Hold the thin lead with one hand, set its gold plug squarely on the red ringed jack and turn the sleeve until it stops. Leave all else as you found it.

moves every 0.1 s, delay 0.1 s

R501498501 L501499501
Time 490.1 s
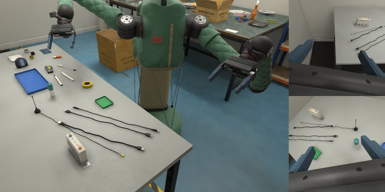C536 R394607503499561421401508507110e369561670 L573601406429549450448512585110e672657507

R501499499499500500500 L499500501
R501500495498499500495 L496501501500501499493
R502502488495498500500 L490504500500503497500
R503504479492497500489 L485507498501504494493
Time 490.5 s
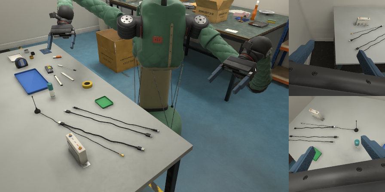C536 R394607501500559420401508506110e368561669 L571602406429550450449512585103e671657506

R506507470489495499500e473527470 L478511497501506492500
R508509462487494499493e467539461 L471514496501507490491
R510509457485493499500e465549455 L466517496501508489500
R511508454484492499492e466556452 L464516495501509488490
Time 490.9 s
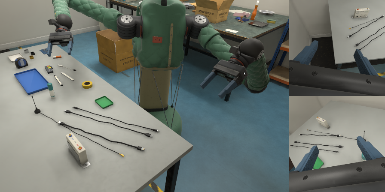C536 R396611487506546412400510498092e359571659 L561607404431559457459516590087e666654501

R515507453483490499500e469558449 L463517495502510487500
R517507454484489499491e474554448 L463517496502510487491
R519506455485489499500 L463517496502509487500
R521505455486488499491 L463516495501509487491
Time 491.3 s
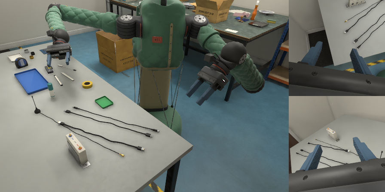C536 R401615468520525405402509482075e347592641 L545615402438571468475520595068e656648493

R523504455487487500500 L462516495501510487500
R524504456488487500489 L463517495502510487491
R526504457490487500500 L463517495502510487500e458485479
R527504458492486501489 L463517495501510487491
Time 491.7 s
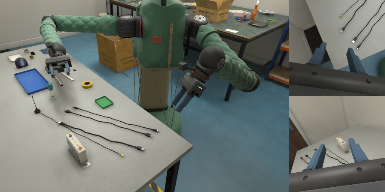C536 R410618448537509408407504463055e341606619 L530623399448583478492521597050e643640484

R528505459494486502500 L463518495501510487500
R529506459496486504489 L464518495501509487491
R526507462499487505500 L466520495501509488500
R522509467502488505500 L470518496501508490500
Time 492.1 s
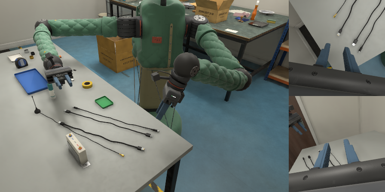C536 R421621430555504417417497445033e340608595 L514631397462591486510519598032e627633478

R519510469503489506492 L473517497501507491494
R519513467505490507500 L472518496501507490500
R516514468507491508497 L471522495501508489497
R513518467509492510500 L469525495501508489500
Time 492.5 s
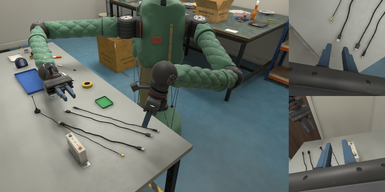C536 R428626417566513426426494433022e342606575 L502640395474596491523515596023e613628474

R511521466511493511500e515487447 L467527495501508489500e445494496
R508523467512494512500 L467529495501509489500e442495498
R505524467513495513500 L468531496501509489500e440495500
R503525469513496514500 L472531495500508489500
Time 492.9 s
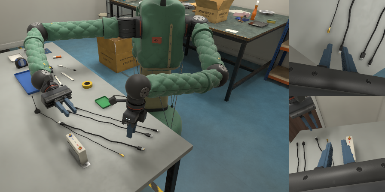C536 R432636402570534437435495424022e346603557 L488652392489599495537508593023e594625472

R500524475513497513500 L473530496500507490500
R499520479512498511500 L477525497500506492500
R498516482509499509500 L482521497500505494500
R498513488507500507500 L488515499500504495500
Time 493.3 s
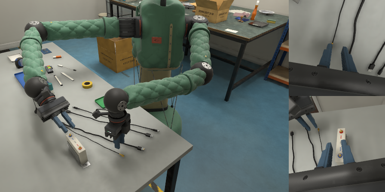C536 R431646392565555448438499421022e353596541 L477665390502600497546502589023e575623474

R500507492504500505500 L492509500
R501502497502500503500 L496504501500501498500
R501500500
R500498501
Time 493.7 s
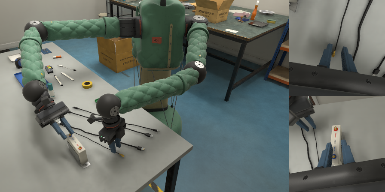C536 R430650388562561451439500421022e356594534 L474669389507600497549499587023e567622475

hold
hold
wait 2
R502496502 L502497502
R502496503
